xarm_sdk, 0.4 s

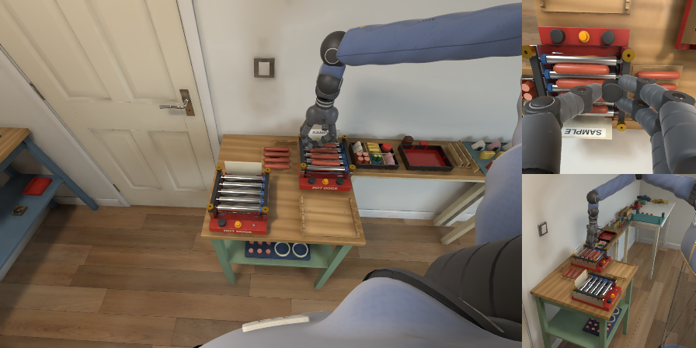R 711 -463 213, 2 -2 -100, 41 91 -1, 18, tips 0 -20 176, 15 21 178, -15 21 178. Base. Head -19 51. Camera 129 -34 868, 59 -20 -78, -33 -94 0
arm.set_servo_cartesian([711.4, -463.0, 213.2, -179.2, 1.6, 156.1])
arm.set_gripper_position(102)
arm.move_thumb(0.0, -19.8, 176.4)
arm.move_index(15.2, 21.3, 178.2)
arm.move_middle(-15.2, 20.7, 177.8)
base.move(0.0, 0.0, 0.0)
head.move(-19.1, 50.8)

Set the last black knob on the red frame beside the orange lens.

arm.set_servo_cartesian([662.7, -376.4, 206.5, -179.7, 0.9, 155.3])
arm.set_gripper_position(20)
arm.move_thumb(0.0, -8.8, 172.4)
arm.move_index(15.2, 11.7, 175.3)
arm.move_middle(-15.2, 12.0, 175.0)
